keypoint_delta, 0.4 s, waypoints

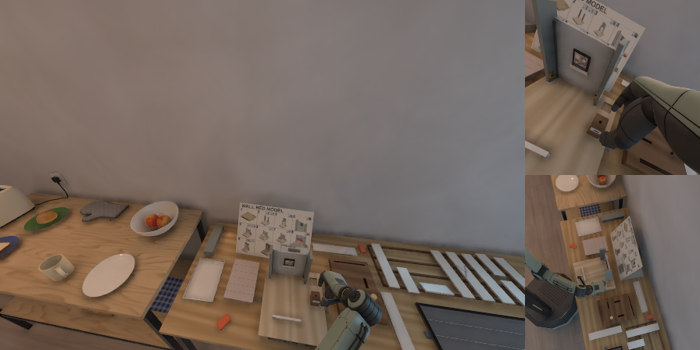R 255 837 354, -21 98 3, 14 0 99, 34, tips 19 20 149, 19 93 150, 8 53 90, -13 48 80. Base. Head -30 33. Camera 957, 0 55 84, 100 0 0

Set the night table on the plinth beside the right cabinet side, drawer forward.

R483538501500499495501499504t500500500m500500500r500500500 B500500500
